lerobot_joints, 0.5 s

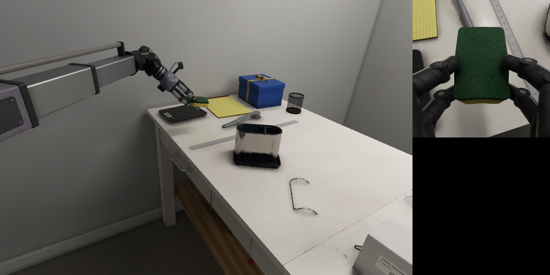R joints 47 186 185 -41 -68 157, 583 -793 1029, -19 -69 -70, -96 26 0, 44, tips 18 -30 147, 18 30 146, -18 30 147, -18 -29 146. Torso joints 870. Camera -348 -359 1394, 77 -43 -48, -48 -88 2
{"j1.pos": 47.0, "j2.pos": 185.9, "j3.pos": 184.9, "j4.pos": -41.3, "j5.pos": -67.9, "j6.pos": 156.6, "grip.pos": 35, "thumb_x.pos": 18.4, "thumb_y.pos": -30.2, "thumb_z.pos": 146.5, "index_x.pos": 18.4, "index_y.pos": 30.1, "index_z.pos": 146.5, "middle_x.pos": -18.4, "middle_y.pos": 30.2, "middle_z.pos": 146.7, "ring_x.pos": -18.4, "ring_y.pos": -29.3, "ring_z.pos": 146.4, "t1.pos": 870.0}

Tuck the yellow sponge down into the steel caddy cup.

{"j1.pos": 47.2, "j2.pos": 186.6, "j3.pos": 185.7, "j4.pos": -40.3, "j5.pos": -68.2, "j6.pos": 156.1, "grip.pos": 35, "thumb_x.pos": 18.4, "thumb_y.pos": -30.1, "thumb_z.pos": 146.5, "index_x.pos": 18.4, "index_y.pos": 29.9, "index_z.pos": 146.5, "middle_x.pos": -18.4, "middle_y.pos": 25.1, "middle_z.pos": 146.0, "ring_x.pos": -18.4, "ring_y.pos": -25.3, "ring_z.pos": 145.4, "t1.pos": 904.3}
